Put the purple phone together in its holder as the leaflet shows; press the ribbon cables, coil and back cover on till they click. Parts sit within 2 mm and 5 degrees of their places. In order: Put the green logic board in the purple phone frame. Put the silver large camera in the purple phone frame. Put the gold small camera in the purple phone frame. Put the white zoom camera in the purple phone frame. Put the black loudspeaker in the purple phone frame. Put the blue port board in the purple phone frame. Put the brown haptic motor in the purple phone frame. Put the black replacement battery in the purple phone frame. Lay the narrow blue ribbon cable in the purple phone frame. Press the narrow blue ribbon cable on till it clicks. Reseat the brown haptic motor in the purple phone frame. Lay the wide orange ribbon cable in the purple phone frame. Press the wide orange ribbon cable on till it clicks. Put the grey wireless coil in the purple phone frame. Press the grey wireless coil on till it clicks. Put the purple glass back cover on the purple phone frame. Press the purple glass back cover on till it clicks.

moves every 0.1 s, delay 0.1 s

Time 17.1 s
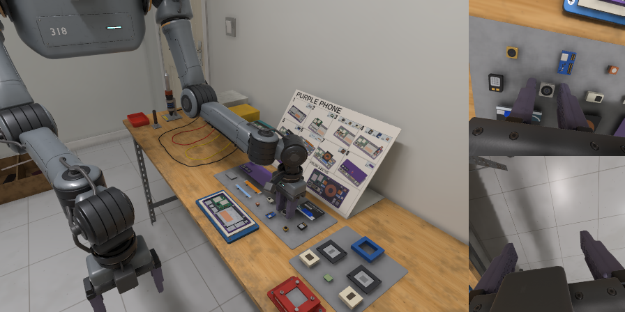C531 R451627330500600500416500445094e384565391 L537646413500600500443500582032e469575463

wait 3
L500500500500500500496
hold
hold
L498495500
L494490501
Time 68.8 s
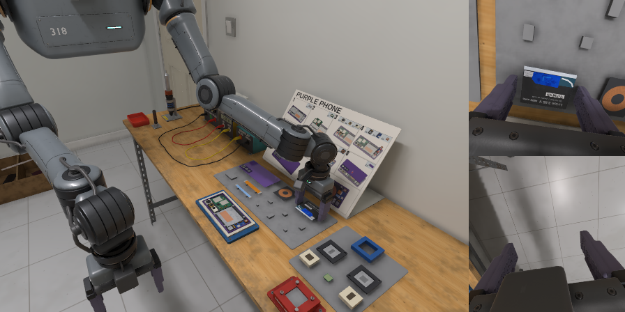C531 R451627330500600500416500445094e384565391 L556646415500600500442500581083e484566456

hold
hold
hold
hold
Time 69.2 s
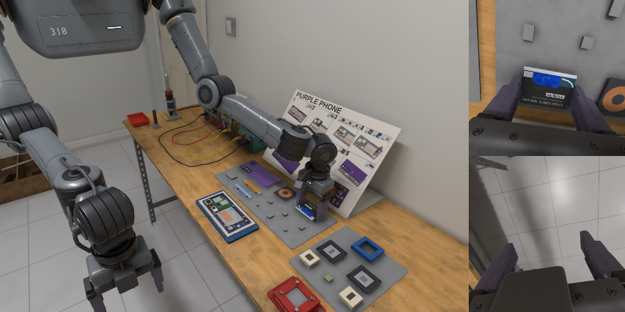C531 R451627330500600500416500445094e384565391 L557646415500600500442500581070e484566456

hold
L500500500500500500496
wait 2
L498495500
L493489500
L482487499
L470486497
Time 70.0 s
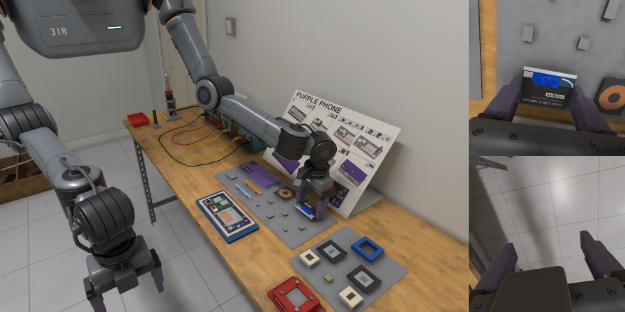C531 R451627330500600500416500445094e384565391 L555643415500600500442500581069e482567457

L459489496500501501500
L452492495
L449495495
L448497495
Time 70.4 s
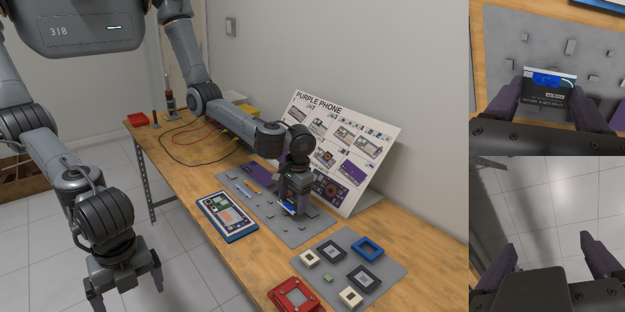C531 R451627330500600500416500445094e384565391 L539638413500600500443500582069e473575465

L449500496
L449502496
L449504496
L451506496500501500500
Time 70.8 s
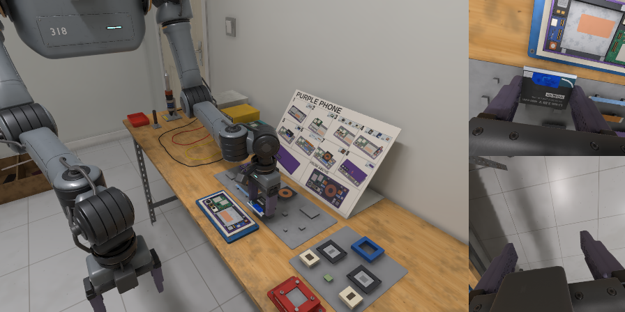C531 R451627330500600500416500445094e385565391 L516638410500600500443500582069e465580474

L459508496
L468509496
L481509498
L491507499
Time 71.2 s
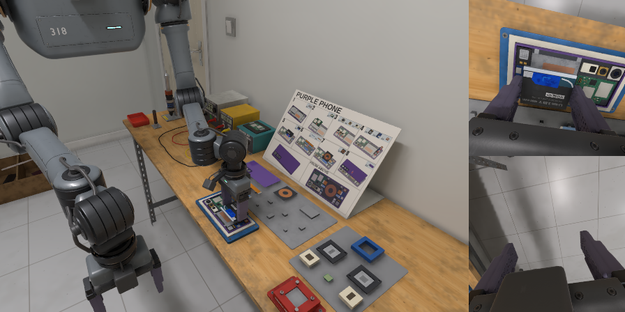C531 R451627330500600500416500445094e384565391 L497641408500600500443500582069e458582478

L498505500
hold
hold
hold
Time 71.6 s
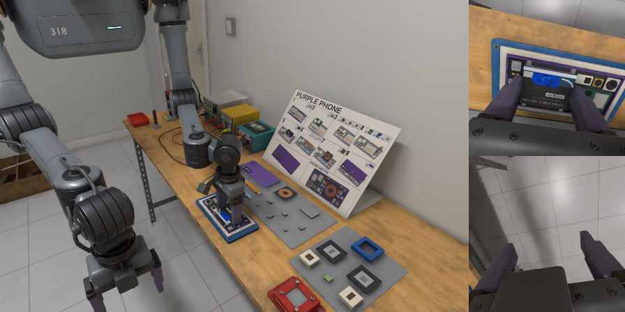C531 R451627330500600500416500445094e384565391 L495643408500600500443500582069e455582477

hold
L500499500
hold
L500501500
L500503500
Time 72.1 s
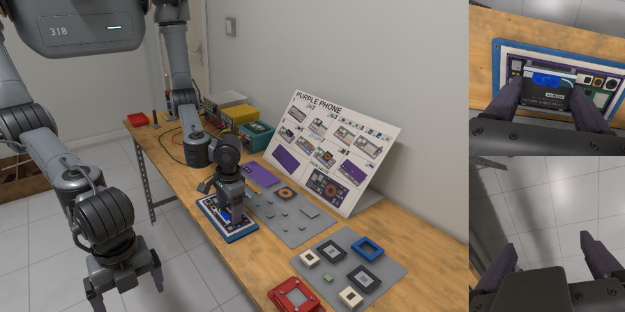C531 R451627330500600500416500445094e384565391 L495643408500600500443500582069e455582477

hold
L500501500
hold
hold
hold
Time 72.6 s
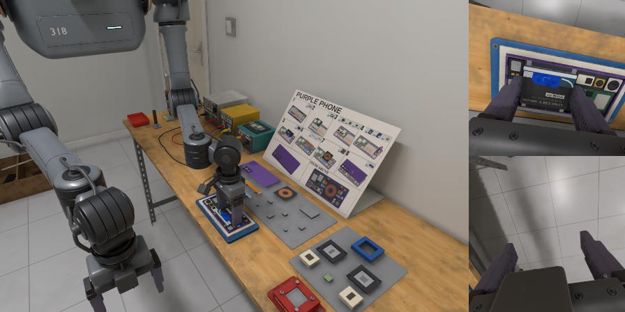C531 R451627330500600500416500445094e384565391 L495644408500600500443500582069e454582477

hold
L500500500500500500510
L500500500500500500506
hold
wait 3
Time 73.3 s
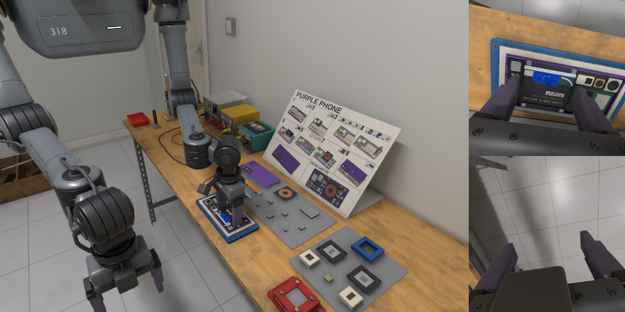C531 R451627330500600500416500445094e384565391 L495644408500600500443500582075e454582477

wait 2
L501494502500497500500
L502489504500492500460
L504490507500488500460e515501513
L503492509500485500460e511501516
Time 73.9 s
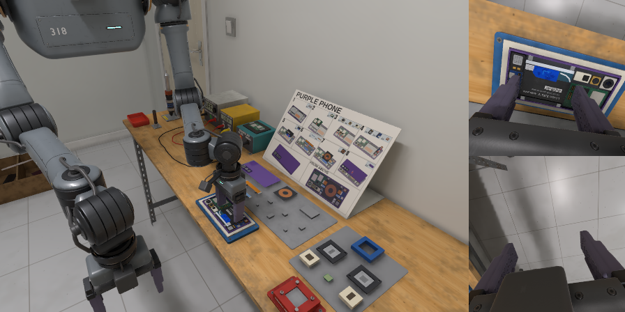C531 R451627330500600500416500445094e384565391 L495641409500600500437500578075e458582479

L503494512500483500500e508501515
L504495512500483501460e506501513
L505497512500483501465e504501513
L505497512500483500500e503501512
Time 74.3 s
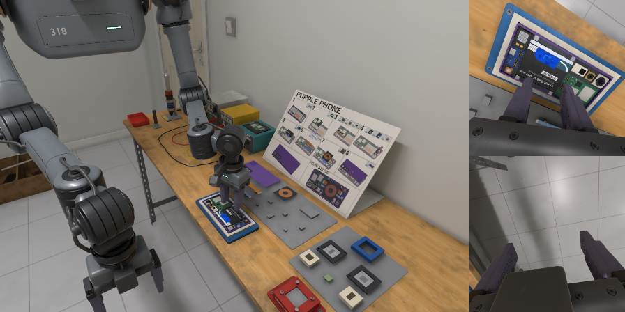C531 R451627330500600500416500445094e384565391 L497638414500600500419500559035e461582485

L505498512500483500500e502500512
L504499512500483500500e500500511
L504499512500483500500e501500511
L505499512500483500500e501500510
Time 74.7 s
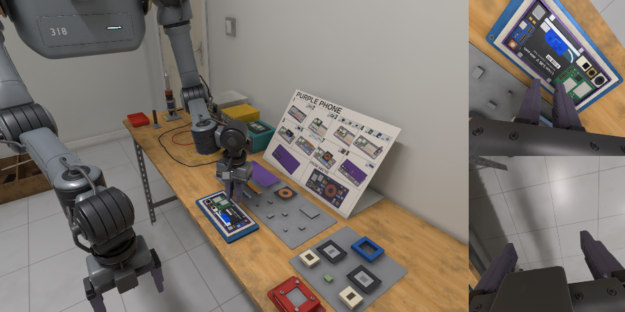C531 R451627330500600500416500445094e384565391 L499638419500600500406500535020e462583491

L505501513501483500500e499500510
L504501512500483500500e497500510
L504501512500483500500e496501510
L505501513500483500500e497500509
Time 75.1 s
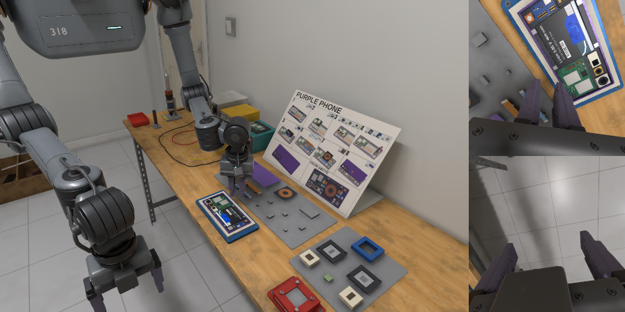C531 R451627330500600500416500445094e384565391 L500638425500600500400500509020e461583495

L505501513500484500500e497500508
L505502512500484500500e495500507
L504503512500483500500e495500506
L504503512500483500500e495500506
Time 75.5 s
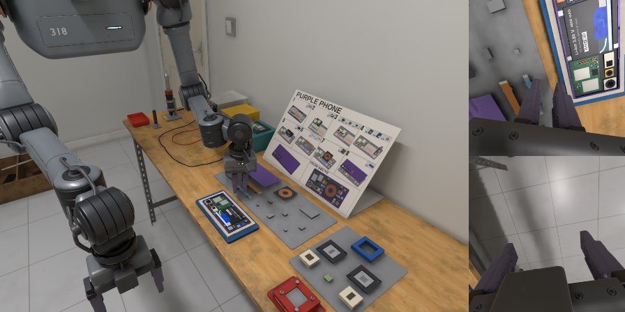C531 R451627330500600500416500445094e384565391 L502638431500600500401500483020e459583499

L504503511501483500500e493500506
L504504511501483500500e493500504
L504506512500483500500e494501502
L504506511500484499500e492501500
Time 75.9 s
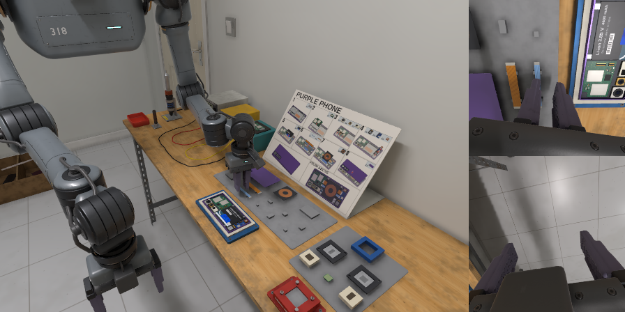C531 R451627330500600500416500445094e384565391 L504640436499600500409500458020e456583501

L504507508500487499500e489501498
L502508506500491500500e487501495
L501506503e492501497
L500502501500499500500
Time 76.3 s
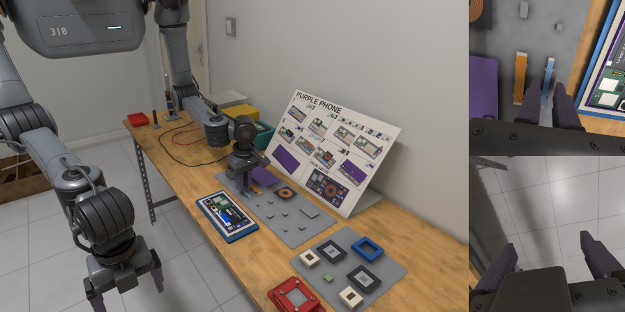C531 R451627330500600500416500445094e384565391 L505643440500600500418500443020e452584499

hold
hold
hold
L501503500
L501506500
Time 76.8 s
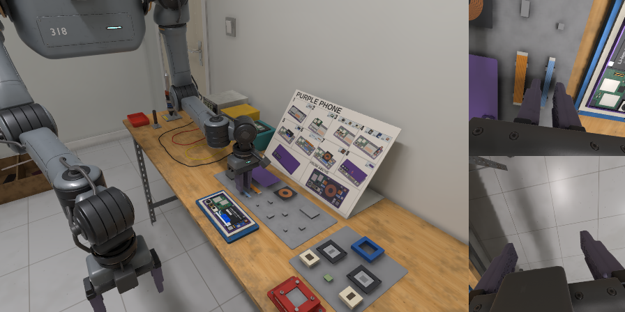C531 R451627330500600500416500445094e384565391 L505643440500600500418500442020e451584499

L500506500
L500505500
L500504500
hold
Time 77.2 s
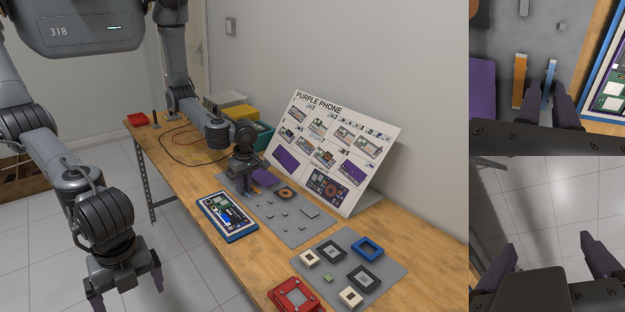C531 R451627330500600500416500445094e384565391 L505646440500600500418500442020e448584496

L500500500
L500499500500500500487
L500500500
hold
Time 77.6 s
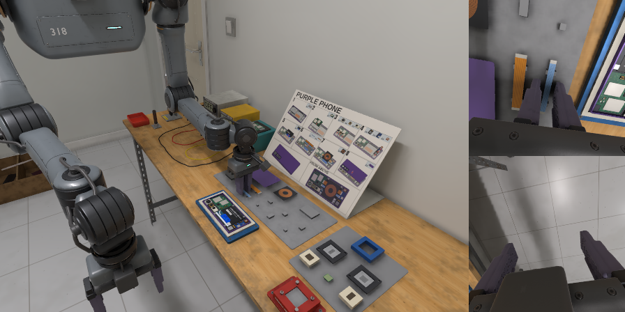C531 R451627330500600500416500445094e384565391 L505646440500600500418500442020e447584496

L500500500
hold
hold
hold
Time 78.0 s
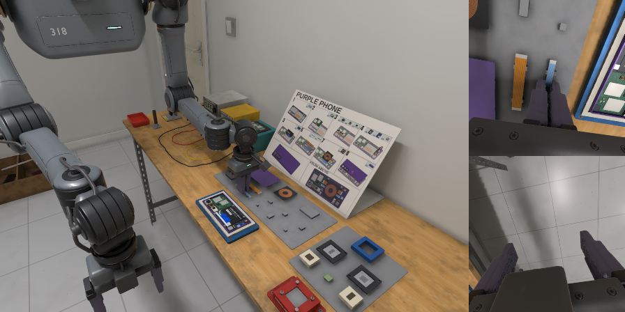C531 R451627330500600500416500445094e384565391 L505646440500600500418500442007e447584496

L500500500500500500497
hold
hold
L500495499
L499489496
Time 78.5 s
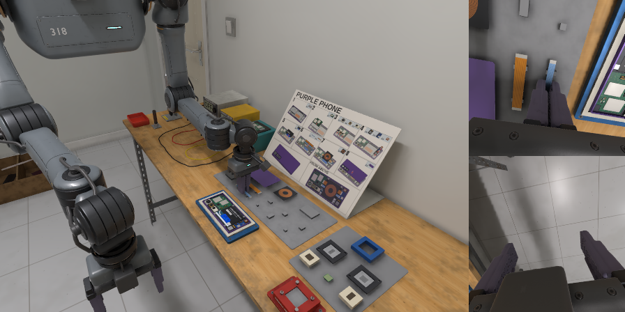C531 R451627330500600500416500445094e384565391 L505646440500600500418500442007e447584496

L496485487
L491483477
L487486467500501500500
L484491460
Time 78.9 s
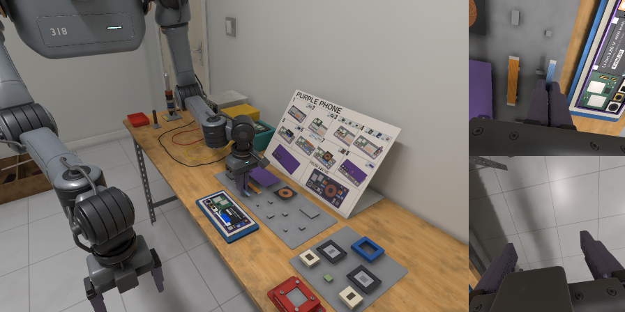C531 R451627330500600500416500445094e384565391 L503640434500600500418500442007e457583499

L483497457
L483502458
L485507465
L489510474500501500500
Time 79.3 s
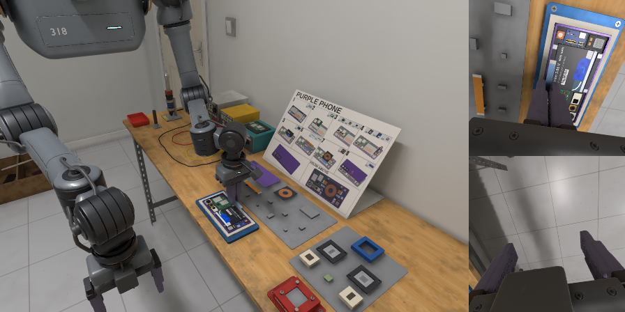C531 R451627330500600500416500445094e384565391 L497639416500600500418500443007e462583488

L494510485
L498508494
L500504499
hold
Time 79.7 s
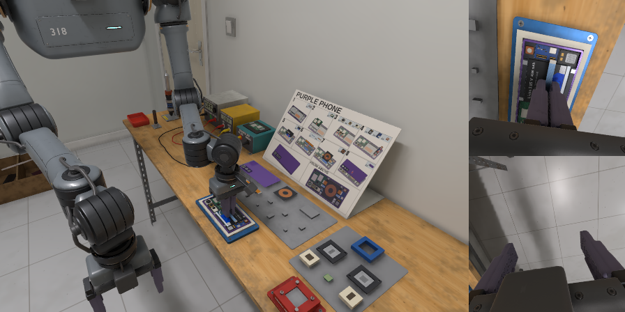C531 R451627330500600500416500445094e384565391 L494643408500600501417500444007e456582479

L500500500
hold
hold
L500501500
L501503500500501500500
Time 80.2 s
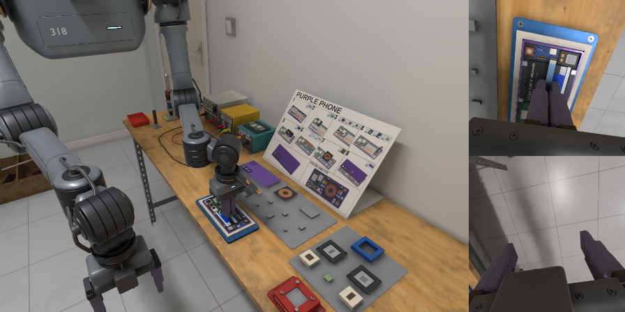C531 R451627330500600500416500445094e384565391 L494643408500600500417500444007e456582479

L501503500
L500502500500500500507
hold
hold
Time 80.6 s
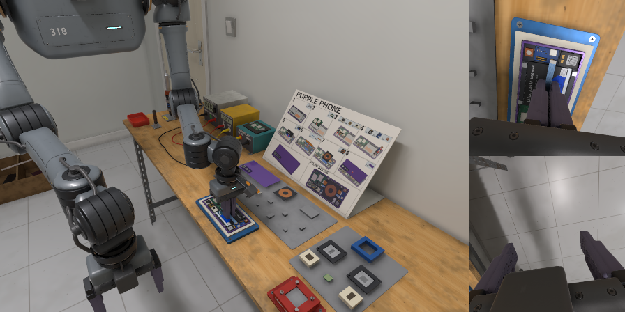C531 R451627330500600500416500445094e384565391 L494644408500600500417500444007e454582478

hold
hold
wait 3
L500498500
L500495500500500500486
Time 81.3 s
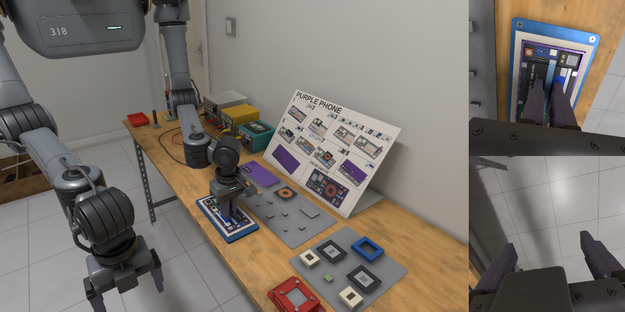C531 R451627330500600500416500445094e384565391 L494644408500600500417500444014e454582478

hold
hold
hold
hold
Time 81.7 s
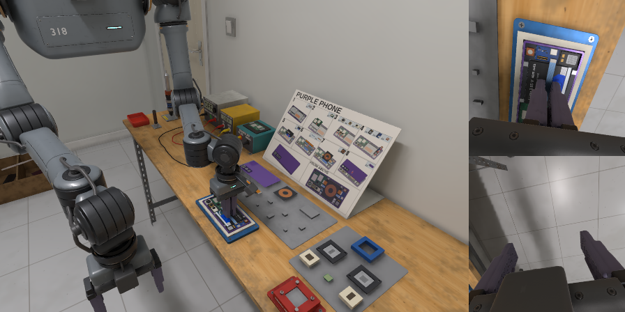C531 R451627330500600500416500445094e384565391 L494643408500600500417500444001e456582479

hold
hold
L500502500
L500504500
L500504500
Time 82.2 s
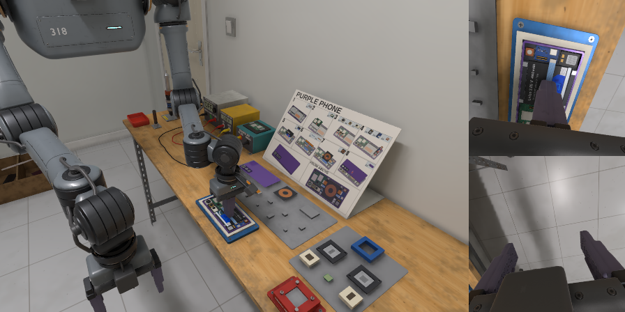C531 R451627330500600500416500445094e384565391 L494643408500600500417500444000e456582478

L500503500
L501503501
L500504501
hold
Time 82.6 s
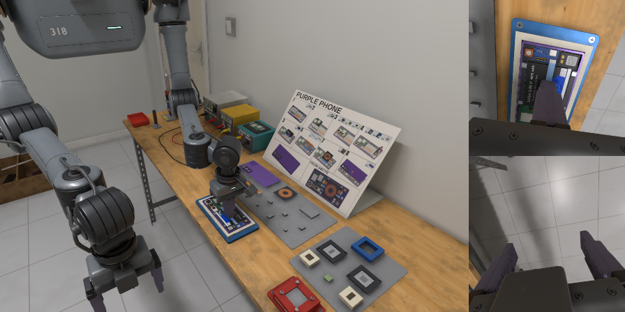C531 R451627330500600500416500445094e384565391 L494644407500600500417500444000e454582478

hold
hold
L501498501
L501493500
L504491497503500502500
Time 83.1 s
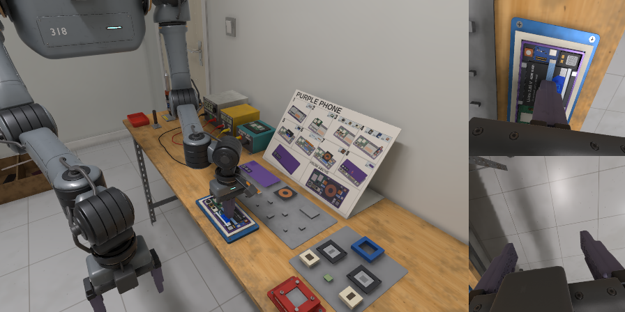C531 R451627330500600500416500445094e384565391 L494644408500600500417500444000e455582478

L508493496506500504500
L513496495510500507500
L514498494513500509500
L515498493515500509500
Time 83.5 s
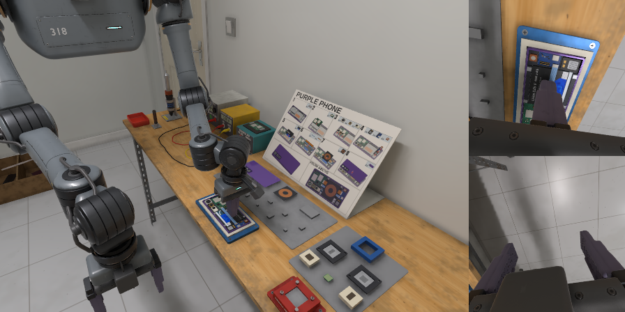C531 R451627330500600500416500445094e384565391 L498641406494599509417500444000e465580473

L515499494514500509500
L512501495511500507500
L507503497508500505500
L503504499
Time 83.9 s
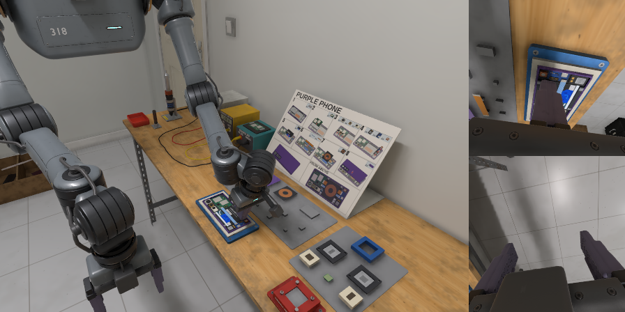C531 R451627330500600500416500445094e384565391 L504641404480594529417500444000e473571458

L500504500
L500504501500500500500
L500504501
hold
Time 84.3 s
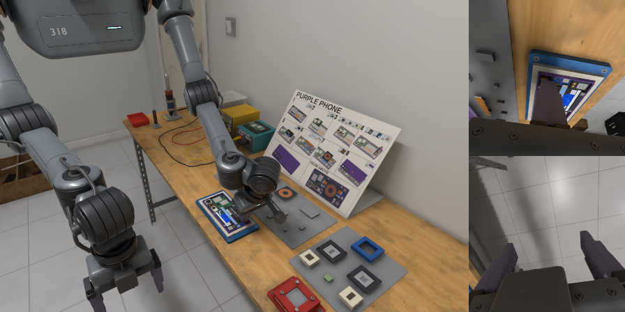C531 R451627330500600500416500445094e384565391 L505643404478592532417500444000e473569454

hold
L499501501
hold
L499502502
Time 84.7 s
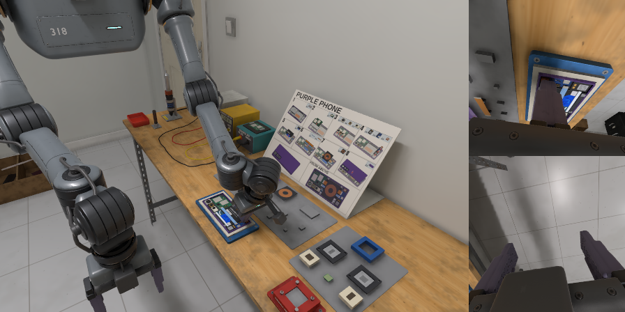C531 R451627330500600500416500445094e384565391 L505643404478592532417500444000e473569454

L499503502
hold
hold
L499498501
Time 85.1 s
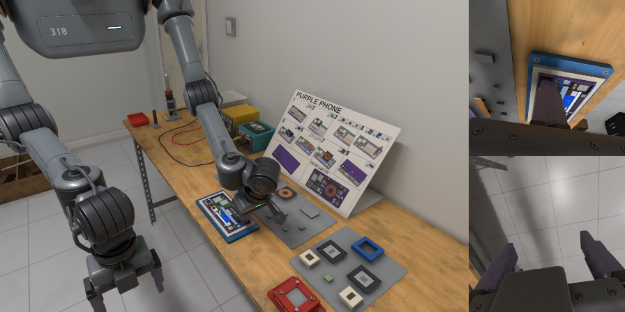C531 R451627330500600500416500445094e384565391 L505643404478592532417500444000e473570454

L499494502
L501491503499500499500
L503490506497499498527
L505491515495499497500
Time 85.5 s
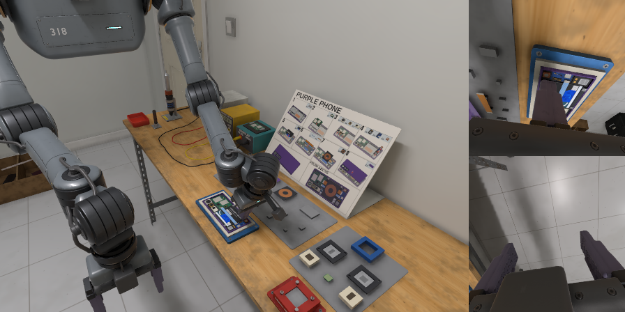C531 R451627330500600500416500445094e384565391 L505640405479593531417500444000e474571457

L506493526493500496500
L507495535493500495500
L508498539493500496500
L509501540493499496500e491512550
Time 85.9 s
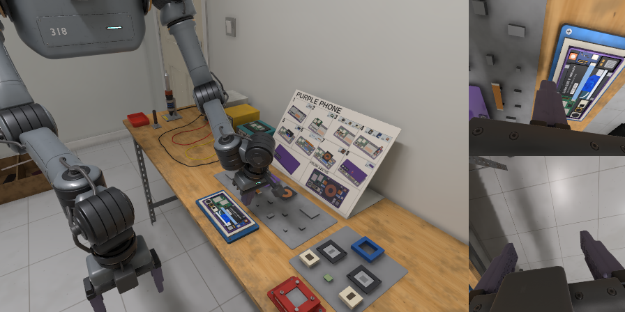C531 R451627330500600500416500445094e385565391 L507637417486597521417500444000e477576475

L510503540493499495500
L510505541493500495500
L510507539493500496500
L508509532493500496500
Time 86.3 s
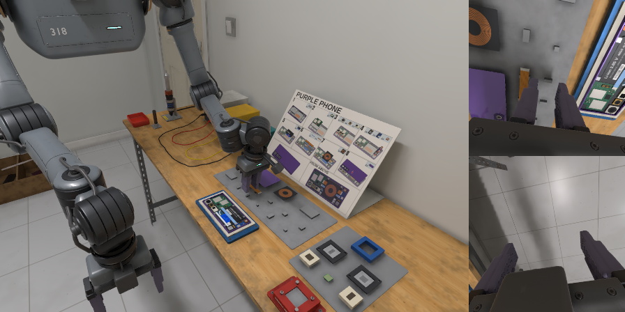C531 R451627330500600500416500445094e384565391 L511639436493599510418500443027e470581495

L506510524494499495500
L504509514495499496500
L502508506496500497500
L501505502
